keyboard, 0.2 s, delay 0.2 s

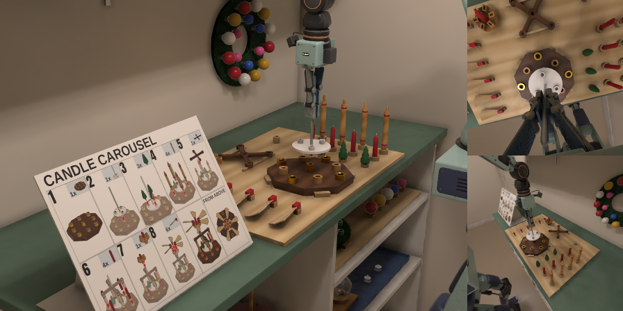R 201 448 1533, -1 100 0, 59 0 81, 6. Base. Camera 649, 0 35 94, 100 0 0

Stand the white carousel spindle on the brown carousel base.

> f1 x6
